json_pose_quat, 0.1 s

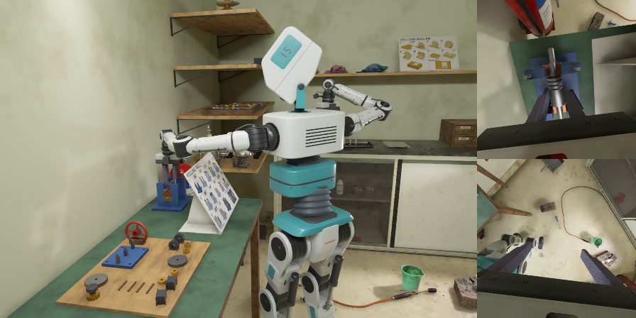R 301 -399 339, 0 0 -100, 0 -100 0, 128. L 572 424 113, -1 0 -100, -66 -75 0, 35. Base. Camera -1046 962 659, 84 -49 -24, -51 -86 -2
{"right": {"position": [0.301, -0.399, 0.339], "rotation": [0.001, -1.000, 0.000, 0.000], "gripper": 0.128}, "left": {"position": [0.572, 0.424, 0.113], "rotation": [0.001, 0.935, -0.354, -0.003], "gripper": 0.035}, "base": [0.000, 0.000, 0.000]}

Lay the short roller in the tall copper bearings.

{"right": {"position": [0.300, -0.400, 0.339]}, "left": {"position": [0.572, 0.424, 0.109], "rotation": [0.000, 0.935, -0.354, -0.004], "gripper": 0.000}}
